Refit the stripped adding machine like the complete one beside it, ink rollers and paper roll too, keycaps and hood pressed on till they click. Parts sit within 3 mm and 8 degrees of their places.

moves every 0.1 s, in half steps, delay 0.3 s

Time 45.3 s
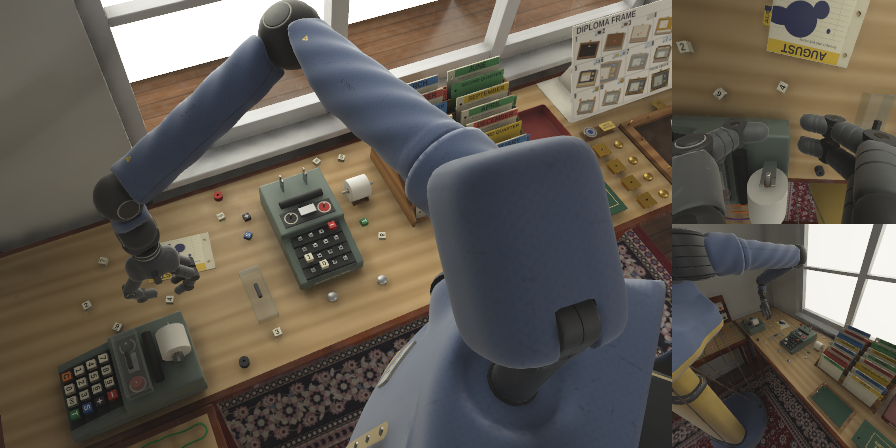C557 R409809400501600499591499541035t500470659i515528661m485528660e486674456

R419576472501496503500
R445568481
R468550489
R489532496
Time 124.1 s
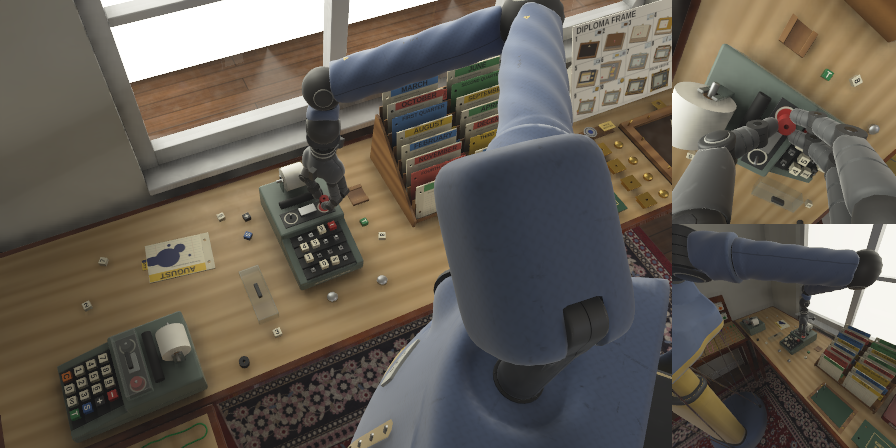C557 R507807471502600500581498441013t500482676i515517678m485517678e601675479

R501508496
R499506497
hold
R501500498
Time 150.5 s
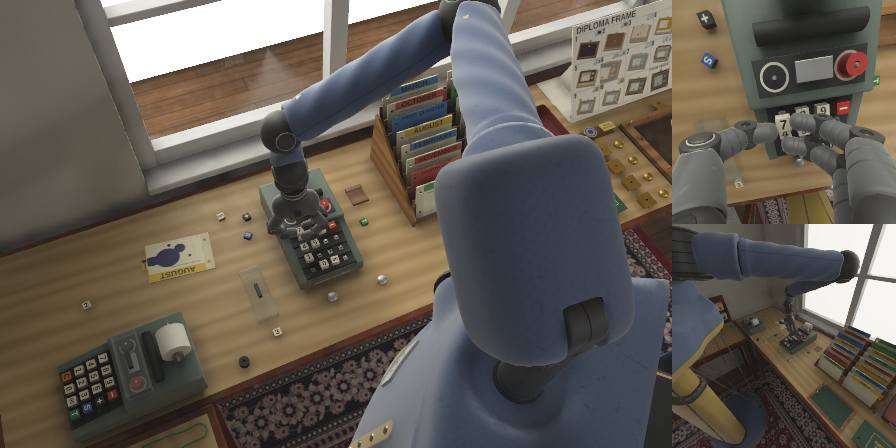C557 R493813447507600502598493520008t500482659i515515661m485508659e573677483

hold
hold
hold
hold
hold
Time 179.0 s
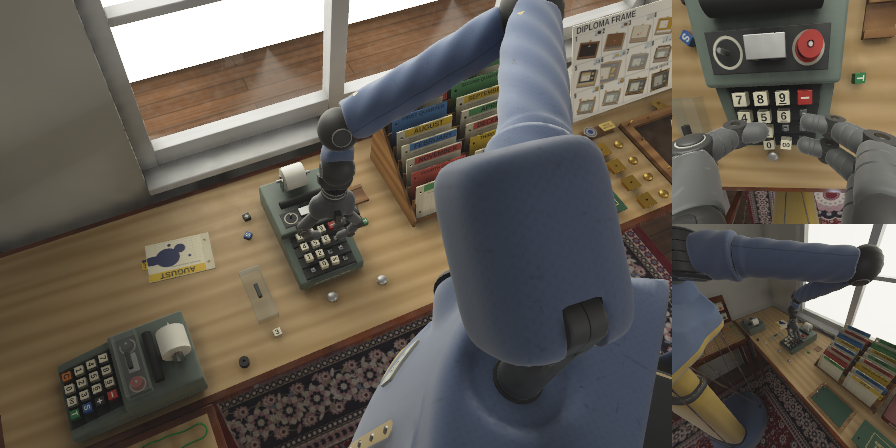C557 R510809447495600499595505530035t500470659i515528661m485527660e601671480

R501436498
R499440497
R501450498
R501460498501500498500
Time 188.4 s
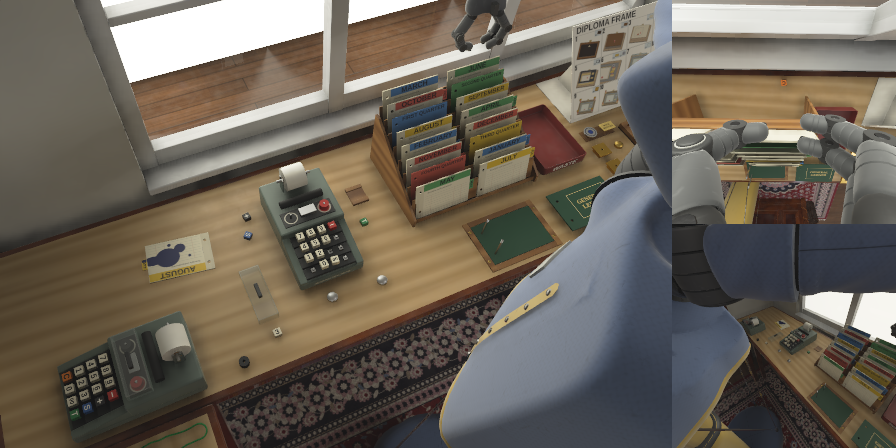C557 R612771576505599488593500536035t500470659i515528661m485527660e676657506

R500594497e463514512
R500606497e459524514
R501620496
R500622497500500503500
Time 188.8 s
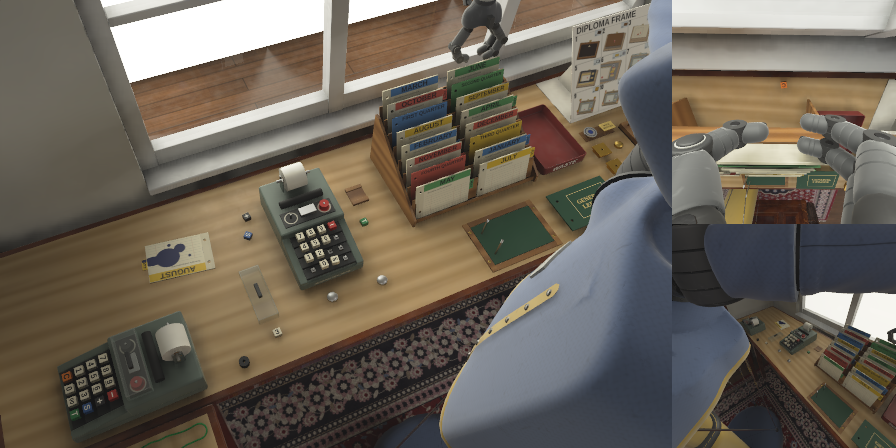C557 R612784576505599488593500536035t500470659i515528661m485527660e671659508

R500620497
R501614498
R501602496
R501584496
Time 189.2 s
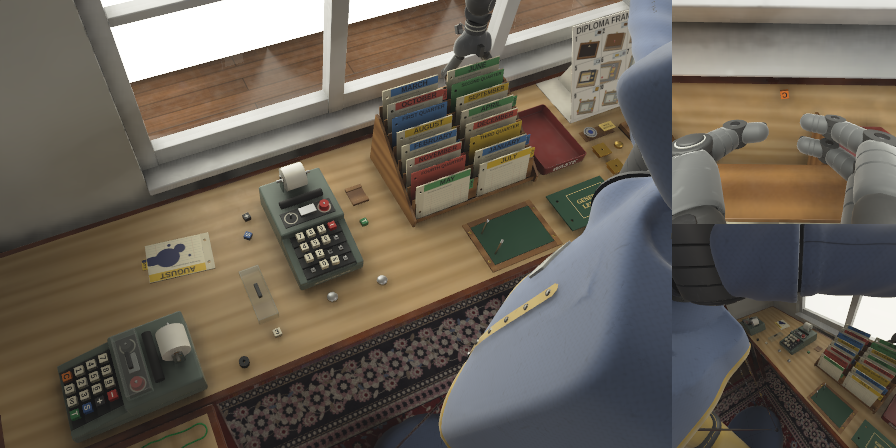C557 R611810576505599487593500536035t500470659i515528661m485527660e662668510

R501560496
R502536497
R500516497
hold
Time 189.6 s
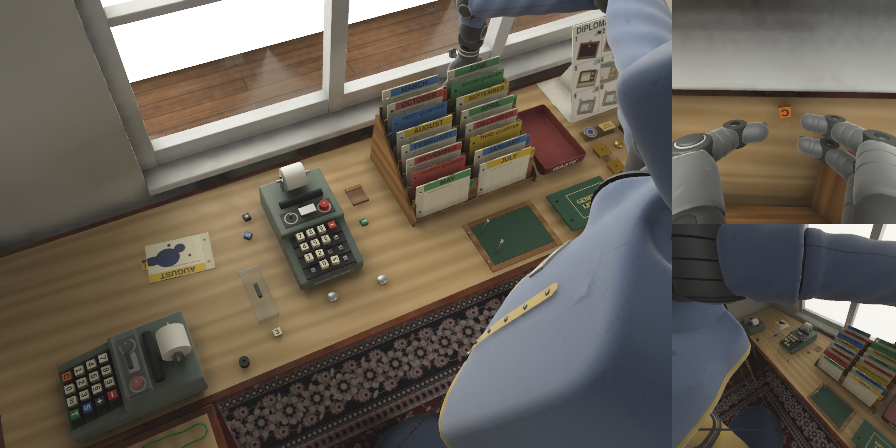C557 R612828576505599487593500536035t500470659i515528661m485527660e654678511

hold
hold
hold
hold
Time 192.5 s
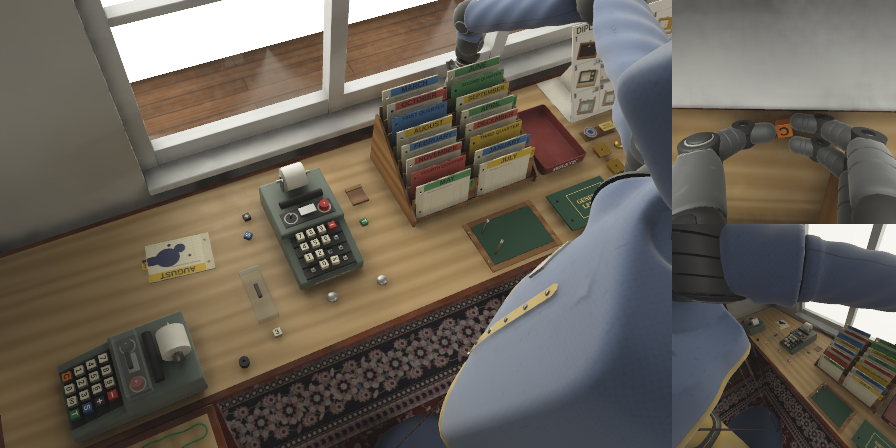C557 R612837577504599488593500536013t500480659i515515661m485515660e650683510

Rt500502500m500498500
Rt500504498i500498499m500499499
Rm500500499
Rt500503499i500497499
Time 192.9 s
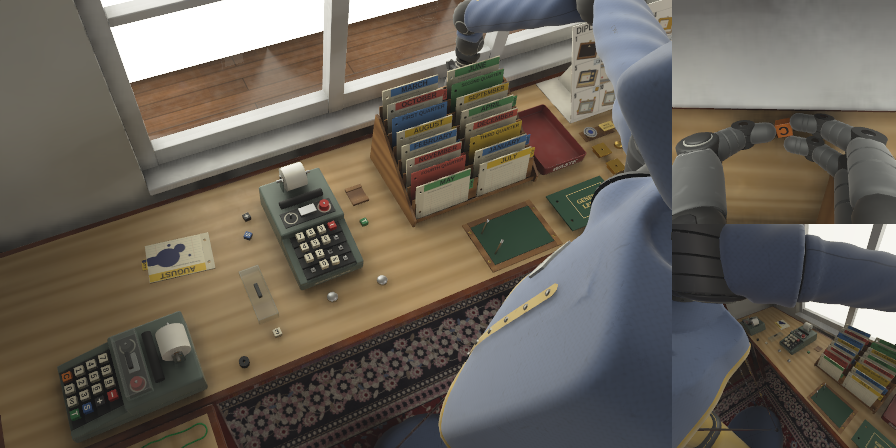C557 R612837577504599488593500536011t500479659i515516660m485510660e650683510

Rm500499499
Ri500496499
Rm500499500
hold
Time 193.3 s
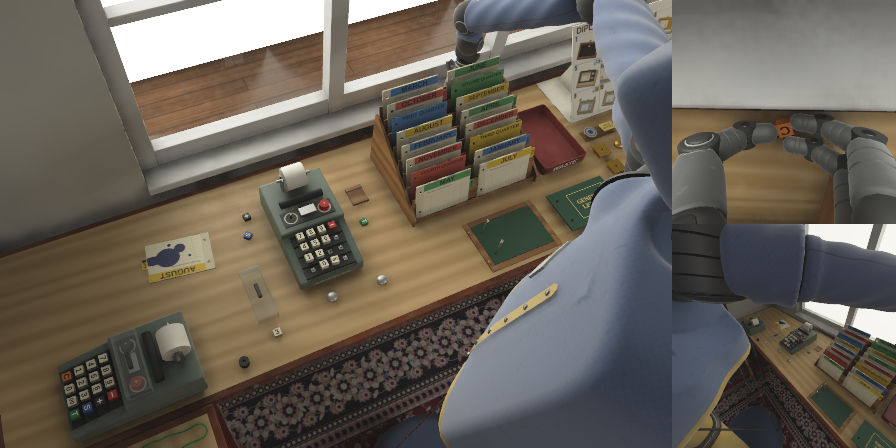C557 R612837577504599488593500536009t500481658i515516660m485510659e650683510

Ri500497499
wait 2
R500486497t500503499i500496499
R500466497
R501436498m500499500
R500408497t500502499
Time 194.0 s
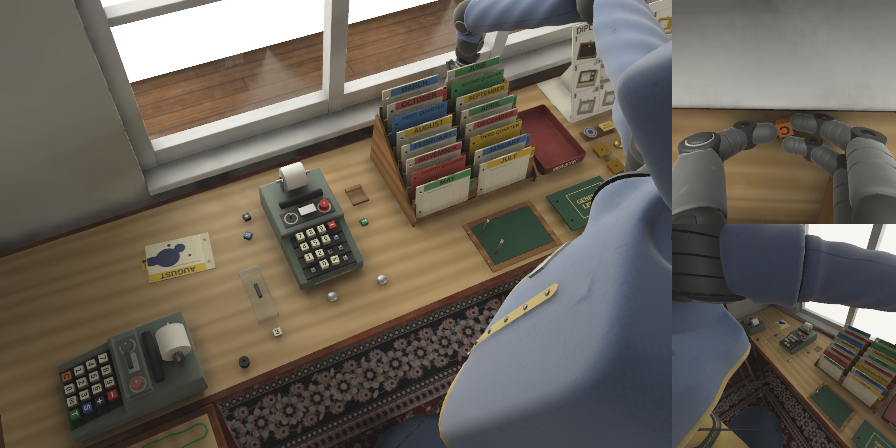C557 R612836577504599488593500536009t500481659i515516660m485509659e650683510

R501382498
R500366497i500496498e536436500
R500356497t500503499
R498350499i500495497
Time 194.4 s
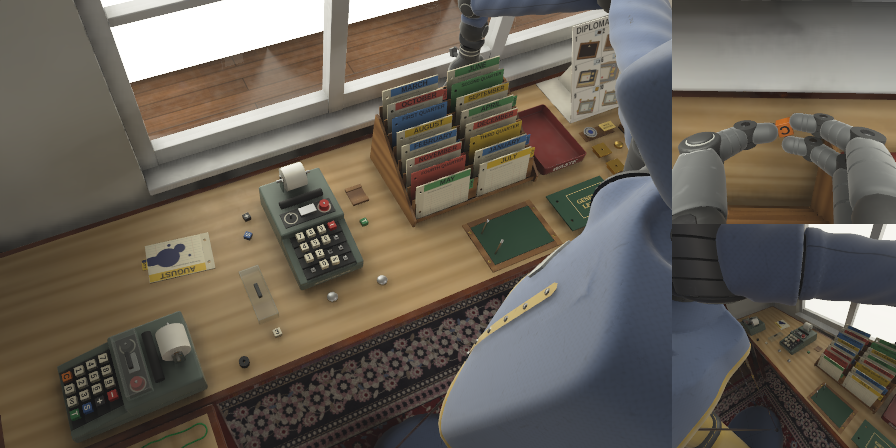C557 R612818577504599489593500536008t500481659i515516661m485509659e660673510

R500356497t500504498m500499499
R498364493497504498500
R495382481497512498500
R486400466498520499500i500494497
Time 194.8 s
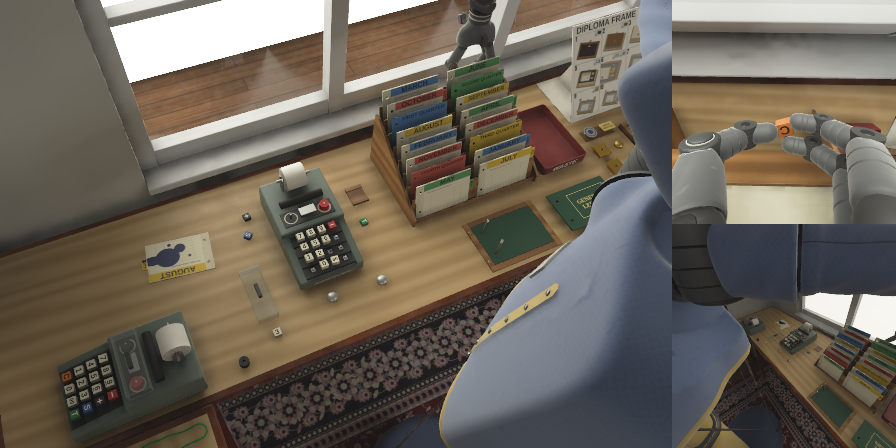C557 R611784577504599489593501536008t500481659i515516661m485508659e672660508

R477424442498538499500
R467446419498554499500
R463468403498564499500
R461482397497568500500e542498482
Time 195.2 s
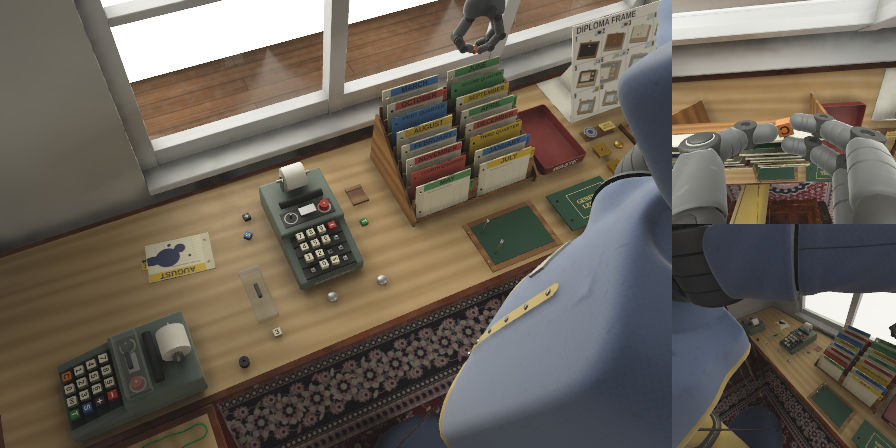C557 R608765568501599488599500515008t500481659i515516661m485508659e680656505

R460496395497570500500
R457504396497570500500
R458512394499570502500
R458518394499570502500
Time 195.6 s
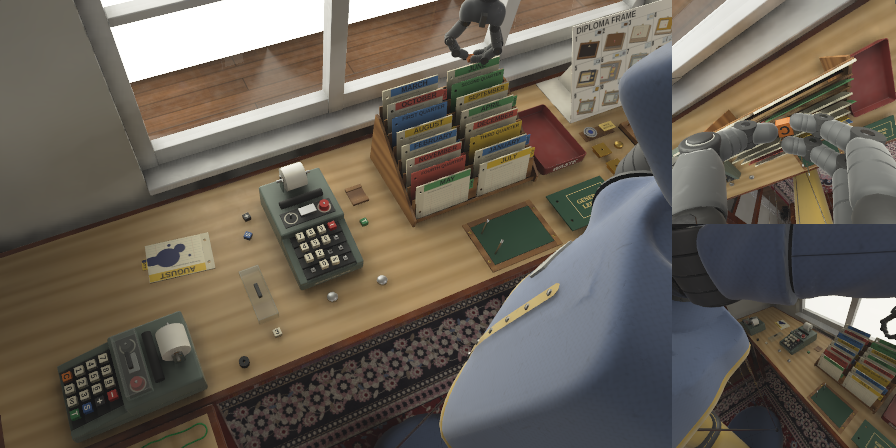C557 R601762550497599489596500473008t500481659i515516661m485508659e691655500

R459522393498570503500
R458526394498570503500
R458532394499570502500
R458536394497570500500
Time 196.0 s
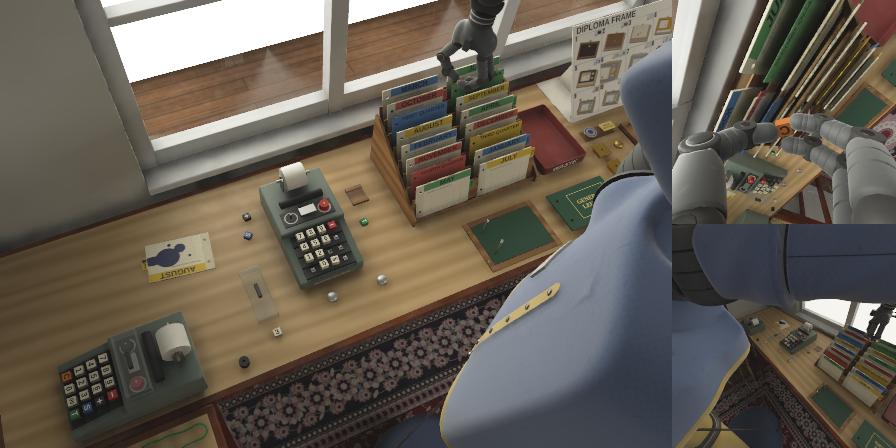C557 R591765526490599492566501425008t500481659i515516661m485508659e697657497

R458540394499570502500m500500501
R458542394499568502500
R461546394499568502500
R461546397499568502500e449504526
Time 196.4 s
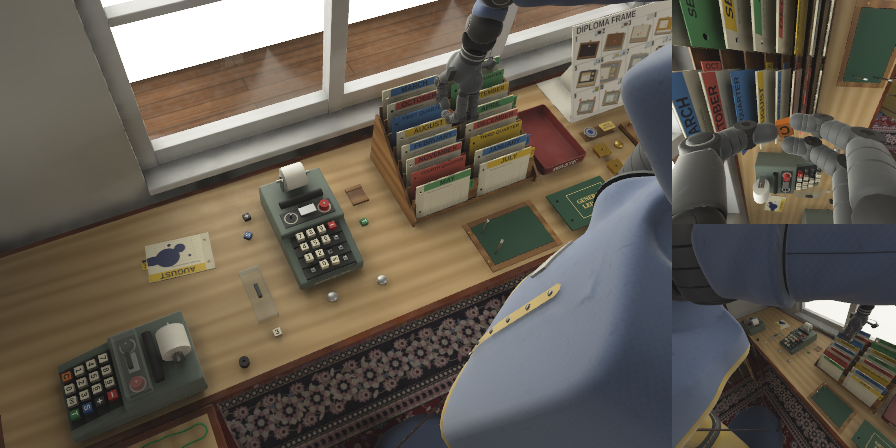C557 R582772508488599497527501404008t500481659i515516661m485508659e695659498

R462546399499566502500e432502529
R459544400499568502500e423506534
R460546401499566502500e409514533
R464546406499562502500
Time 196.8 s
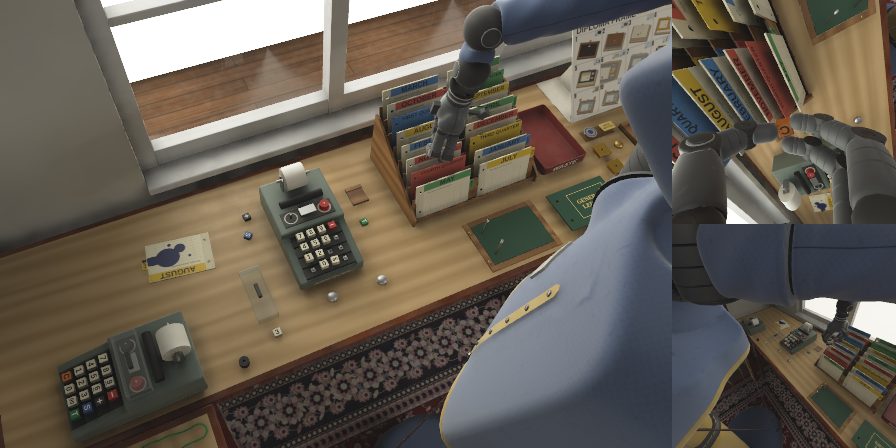C557 R574782487488599503479501402008t500481659i515516661m485508660e683660504

R464546409499560502500
R467546409500560500500
R466550410500560500500e368538520
R465554412500558500500e362540512
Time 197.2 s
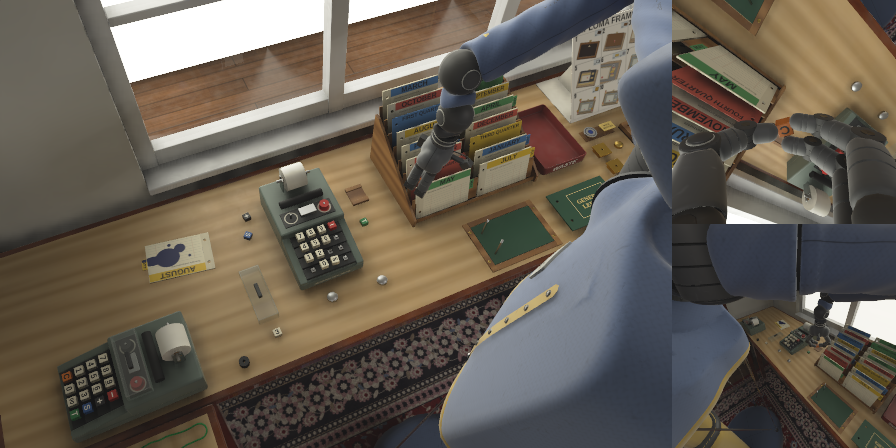C557 R566791467490599509437500422008t500481659i515516661m485508660e659666511

R467560421500554500500
R477562439500540500500
R485564461499526502500
R495562481499514502500
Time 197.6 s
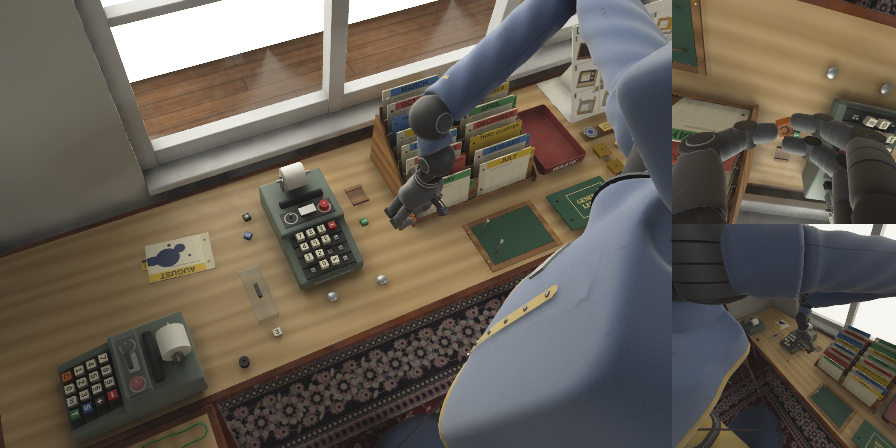C557 R558805448495599512409501458008t500481659i515516661m485508660e628676513

R499560492e499528494
R501558496
R500554497
R501550496
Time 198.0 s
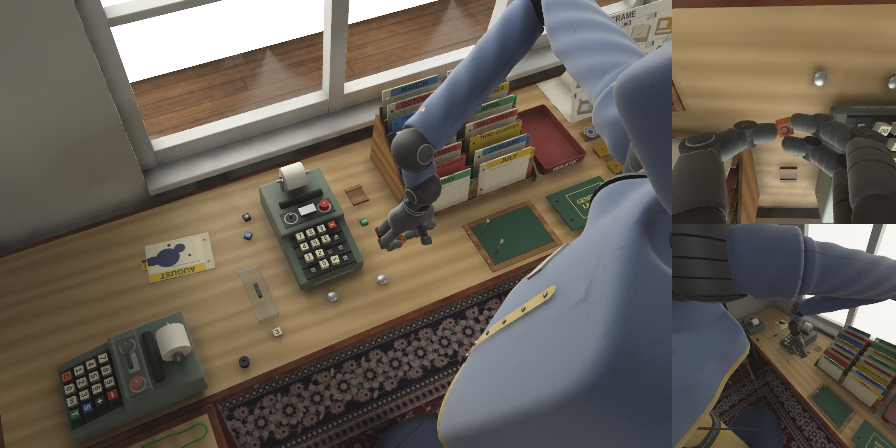C557 R556816445496599513406500467008t500481659i515516661m485508660e619685511

R500544497
R501538498t500503499
R501532498m500501500
R502526497i500495497e506504499
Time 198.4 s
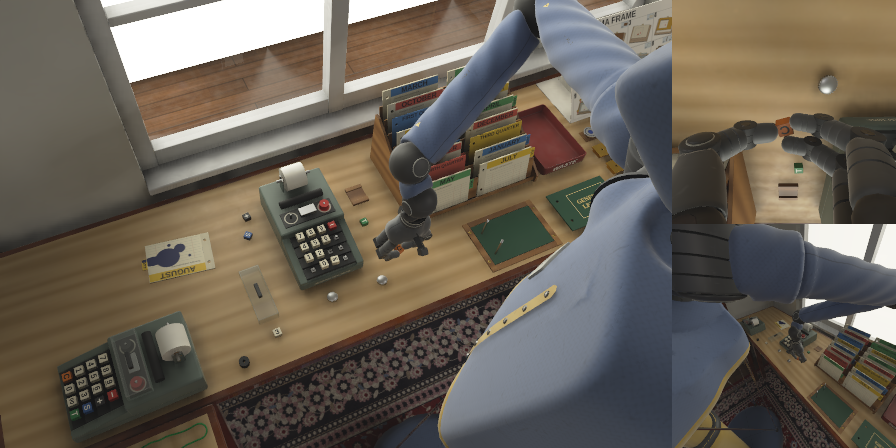C557 R556828445496599512406500466008t500481659i515516661m485508660e619692510

R500520497t500502499i500496498
R498518496
R500518497
R500516497
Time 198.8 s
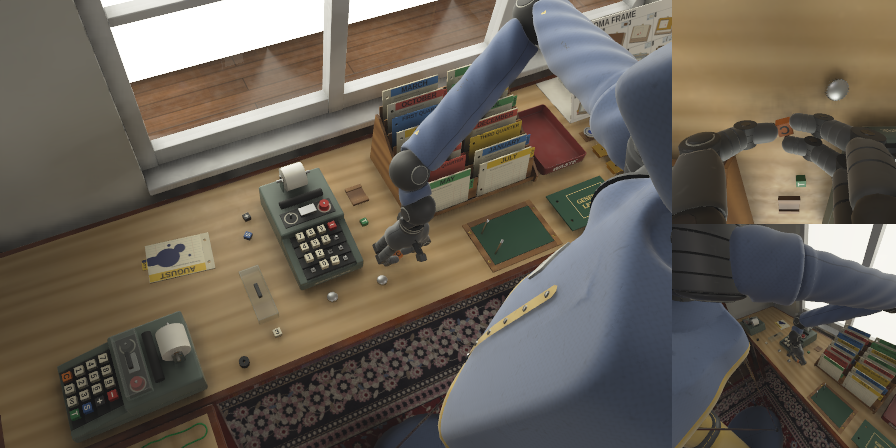C557 R556833445496599513406500466009t500481659i515516660m485509660e619695509

R500512497
hold
R501502498
hold
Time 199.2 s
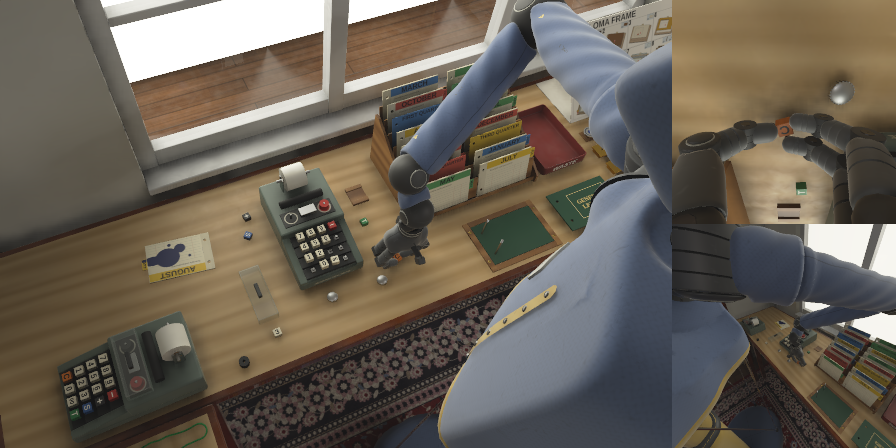C557 R556836445496599512406500466009t500481659i515516660m485509660e619697508

hold
hold
hold
R500502497
R498502499
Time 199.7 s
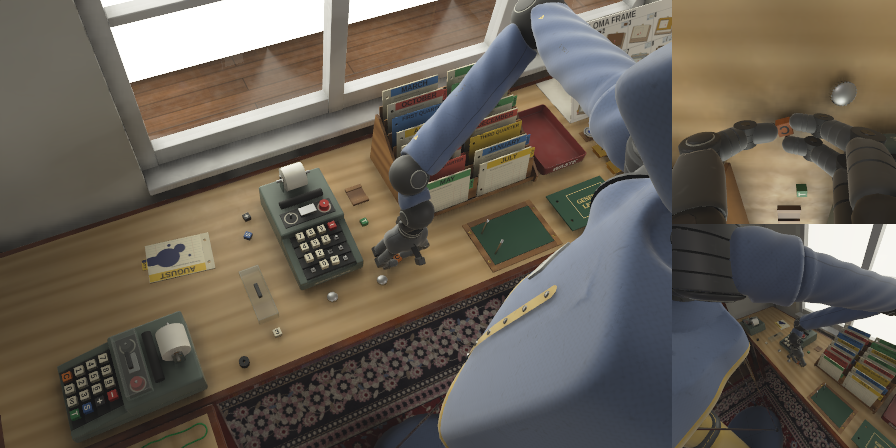C557 R556837445496599512406500466009t500481659i515516660m485509660e619697508

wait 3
R500502497
R500504497
hold
R501502498
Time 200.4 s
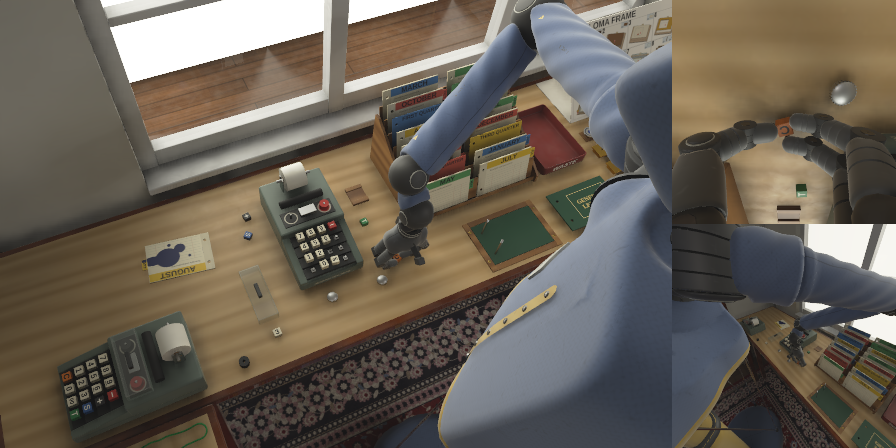C557 R556837445495599512406500466009t500481659i515516660m485509660e619697508

hold
hold
hold
Rt500501500i500498499
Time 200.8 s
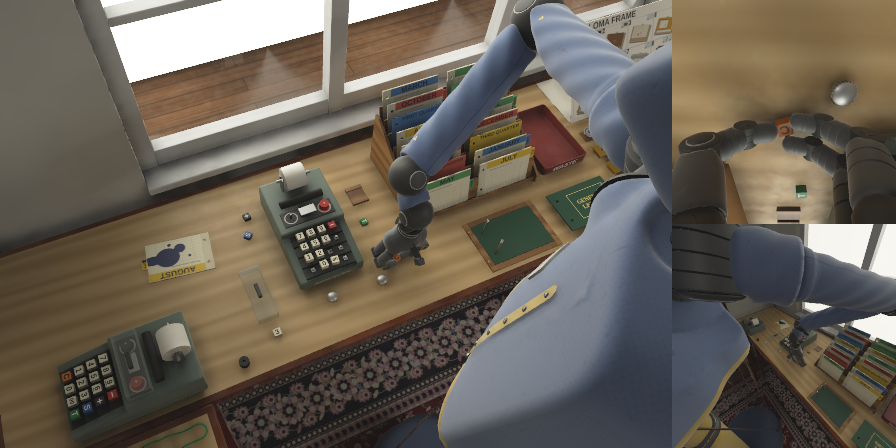C557 R556837445495599512406500466009t500481659i515516660m485509660e619697508

Rt500501500i500499500
Rt500498500i500502500m500502500
Rt500497500i500503500m500503500
Rt500496500i500504500m500505500
Rt500493499i500507499m500512500
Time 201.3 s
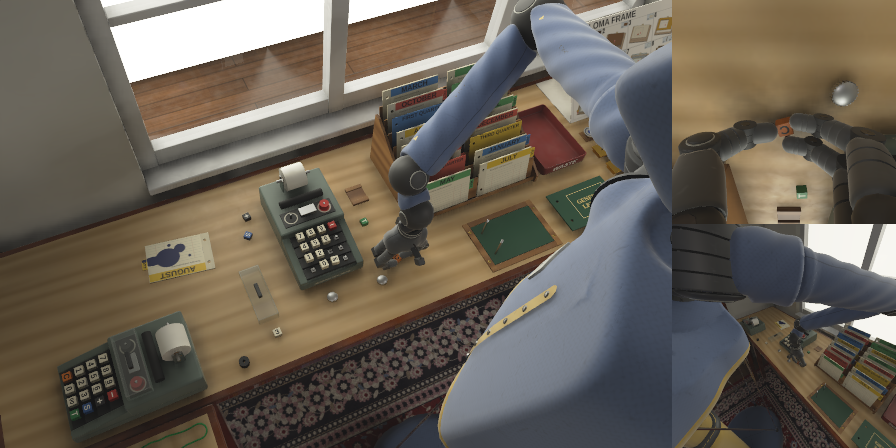C557 R556837445496599512406500466009t500481660i515516661m485509660e619697508

Rt500491499i500510499m500516500
Rt500494499
hold
Ri500501500
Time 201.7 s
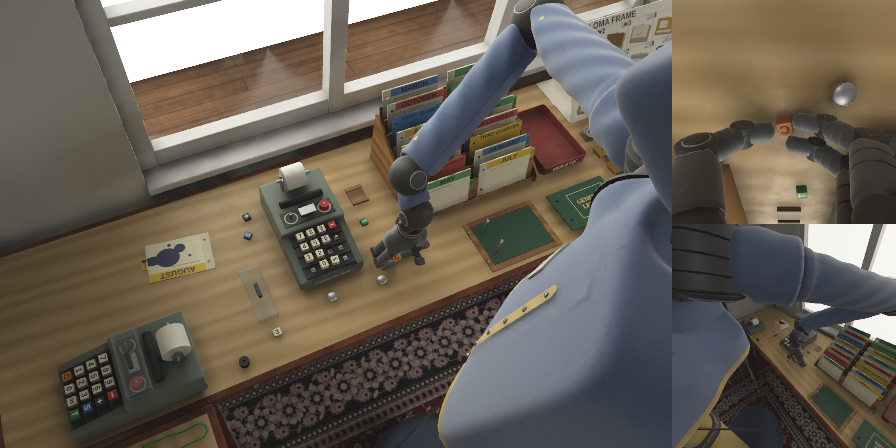C557 R556837445495599512406500466023t500474659i515522660m485518660e619697508

hold
Rt500501500
R500494497
R500480497
R500466497500498500500
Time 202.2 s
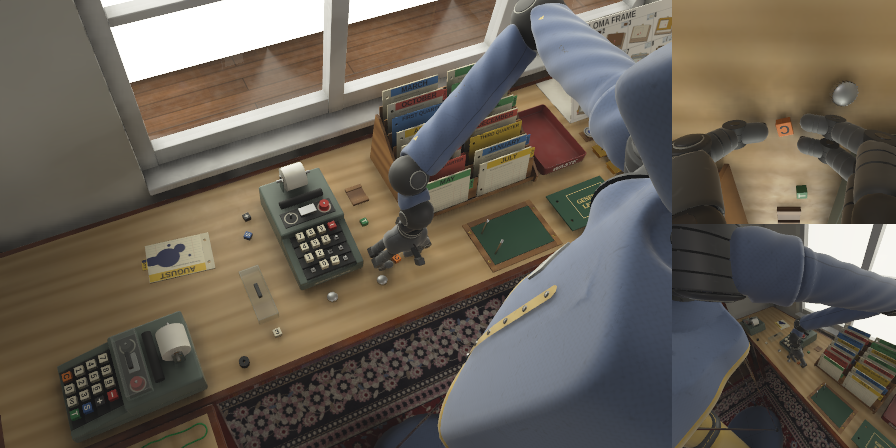C557 R556837445495599512406500466035t500470658i515528660m485528660e619697508

R502456497500492500500
R502454497498480499500e515462509
R502460497500464497500e516460512
R501470498500446497500e527466511
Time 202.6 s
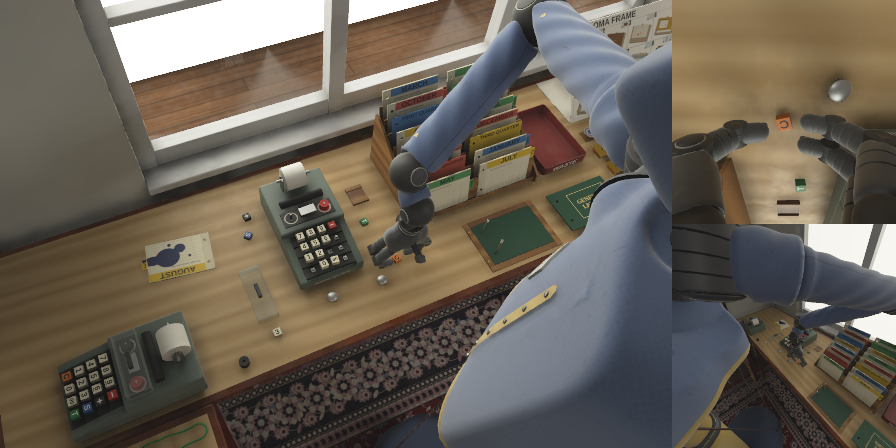C557 R556832445495599512406500465034t500471658i515528660m485528660e620694509

R501480498498430499500e539470508
R501486498497420498500e539470508
R501492498497416498500e534472506
R501496496500414497500e524476506
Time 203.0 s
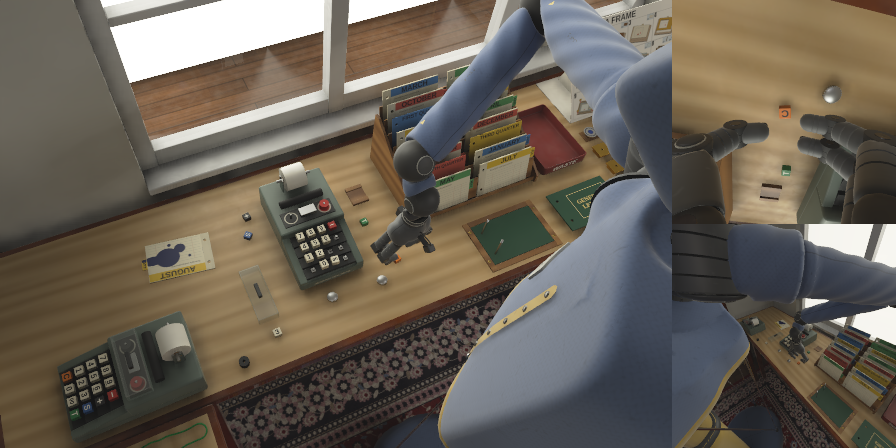C557 R556824445493599509422500438034t500471658i515528660m485528660e624687511

R501500496500412497500
R500502497500410497500
R501506498500408497500e503480502
R502508497501404496500
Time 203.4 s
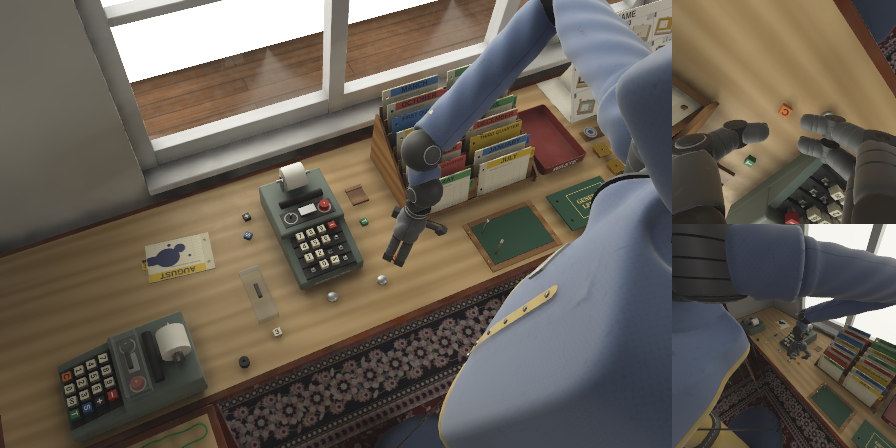C557 R556823444491600502481501402034t500471658i515528660m485528660e628683512

R501508496501402496500
R501508496502402497500e479484501
R500510497502400497500e470482502
R501510496504400498500e469484501
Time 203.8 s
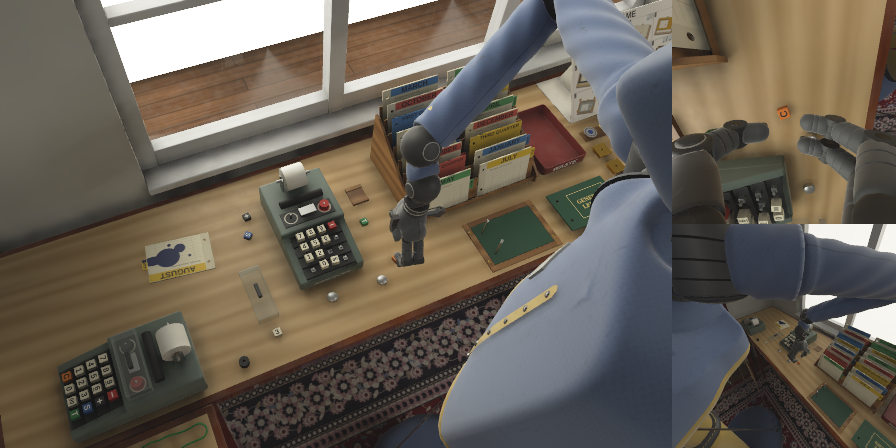C557 R557824444494600498540500408034t500471658i515528660m485528660e625681512

R501510496504402498500e467486500
R502510494504402498500e473492499
R499510494503406500500e505520496
R501510496504412501500e531538496
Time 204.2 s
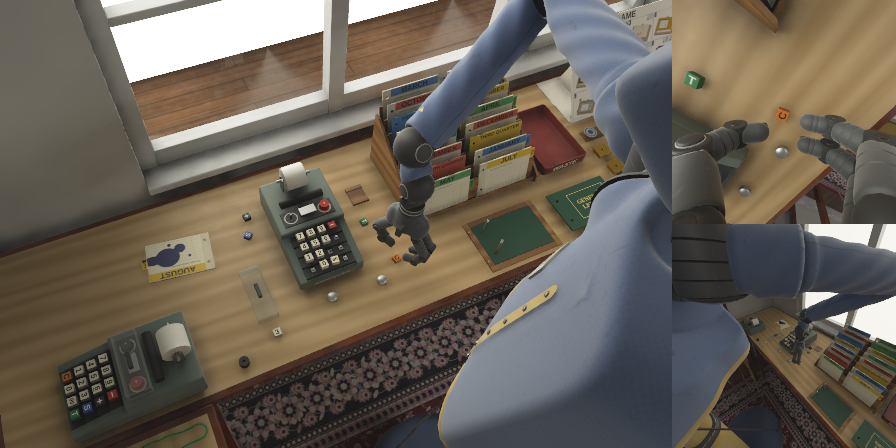C557 R557826444498600497591500459034t500471658i515528660m485528660e617678512

R502508497504428501500e524526498
R501506498503444502500e506502499
R500506497502462501500
R498504496500480500500
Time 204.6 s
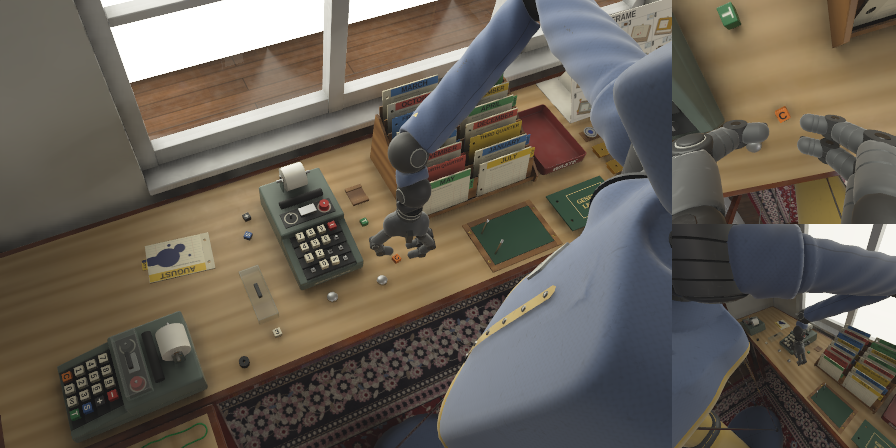C557 R557828443500600499597500524034t500471658i515528660m485528660e618684511

R500502497500492500500
hold
hold
hold
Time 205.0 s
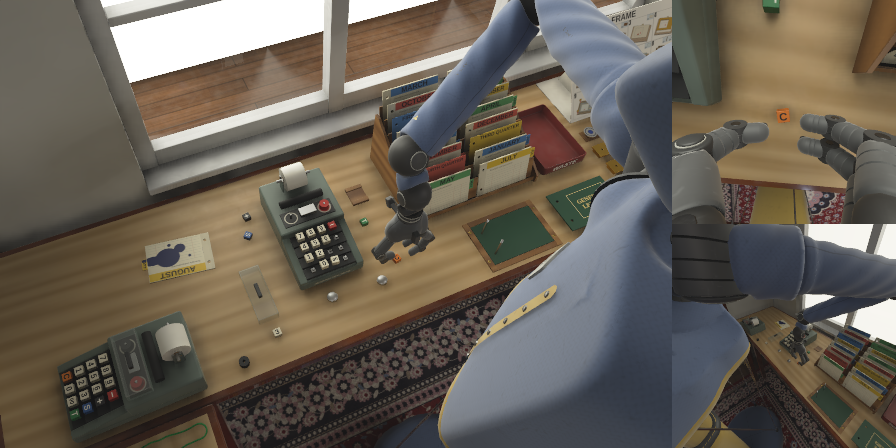C557 R557829443500600499588500547034t500471658i515528660m485528660e617684511

R500500497
hold
hold
hold
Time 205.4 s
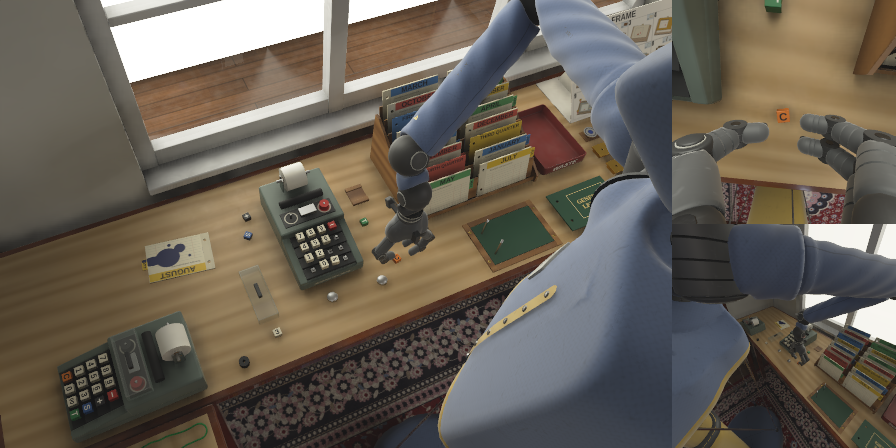C557 R557829443500600500588500547034t500471658i515528660m485528660e617684511

R502518497500504500500t500505500i500495500m500495500
R504536495500506500500
R504540495i500495500
R502532497502502501500t500503500i500495500m500495500
R501520498i500495500m500495500
R502508497t500503500i500495500m500495500
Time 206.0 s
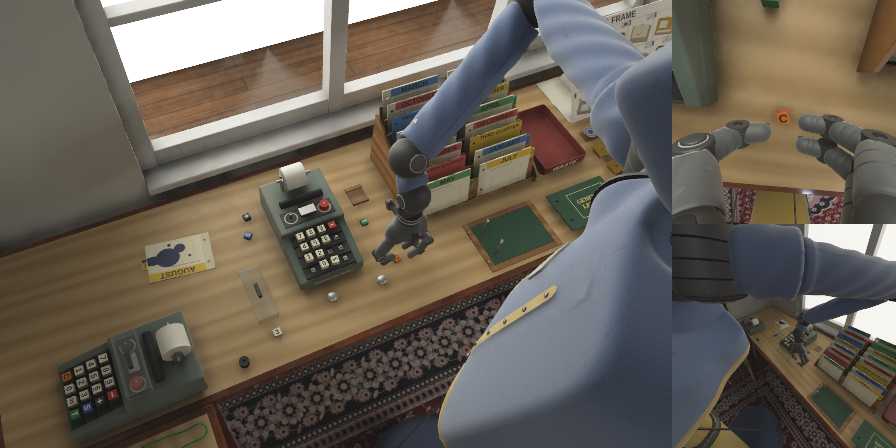C557 R557834443500600499590500544025t500475658i515523660m485523660e617687511

Rt500503500i500495500m500495500
Rt500504500i500495500m500495500
Rt500504500i500495500m500495500
Rt500504500i500495500m500495500
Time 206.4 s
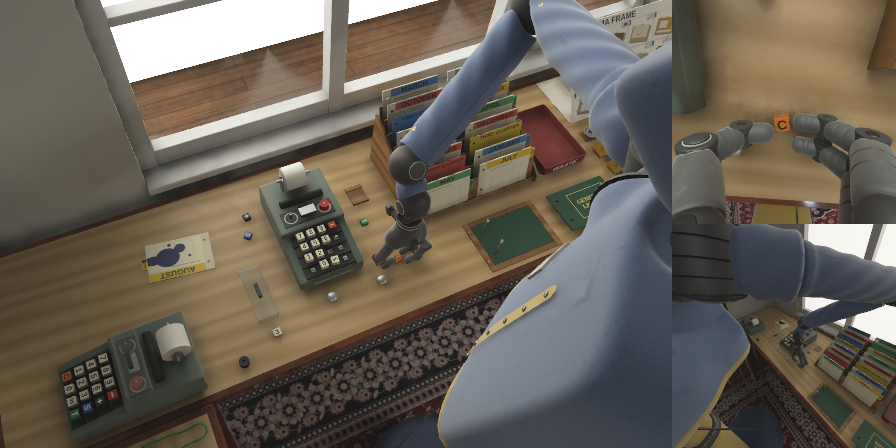C557 R558837443500600500590500544018t500478659i515518660m485518660e617689510

Rt500499500i500501500m500495500
Ri500500499m500495500
Rm500495500
Rt500503499i500498500m500500499
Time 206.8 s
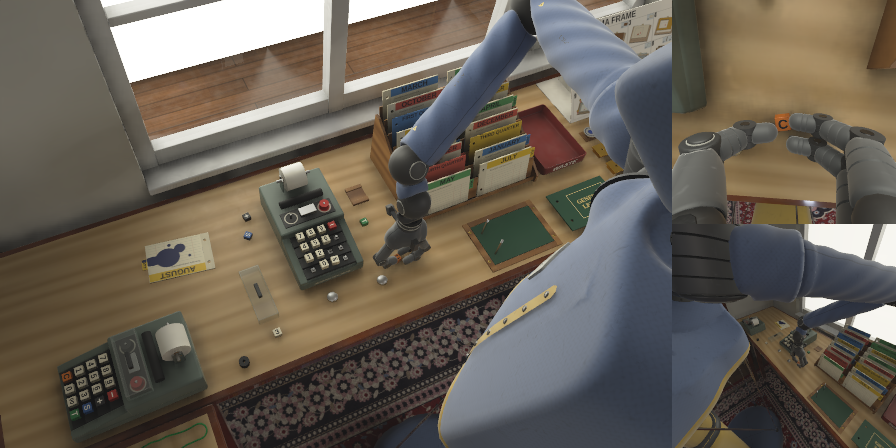C557 R558836443499600500590500544010t500481659i515515661m485512660e617689510

Rt500505498i500496499m500500499
Rt500503500i500499500m500498500
Rt500502499i500498499m500498500
Rt500504498i500496498m500497500
